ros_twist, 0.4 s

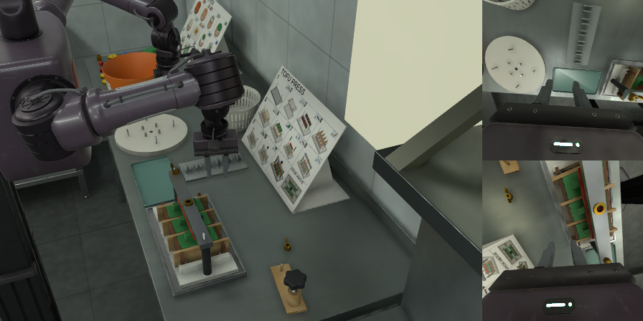R 438 -22 188, 0 0 -100, -97 25 0, 31. L 410 320 232, 0 0 -100, 0 -100 0, 40. Base. Camera 124 -1076 1008, 28 77 -58, 94 -35 -2

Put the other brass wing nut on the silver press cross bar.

right_twist: {linear: {x: 0.164, y: -0.181, z: -0.063}, angular: {x: 0.00, y: 0.01, z: -0.04}}
right_gripper: {position: 0.031}
left_twist: {linear: {x: -0.001, y: 0.000, z: 0.000}, angular: {x: 0.00, y: 0.00, z: 0.00}}
left_gripper: {position: 0.040}
cmd_vel: {linear: {x: 0.000, y: 0.000}, angular: {z: 0.000}}
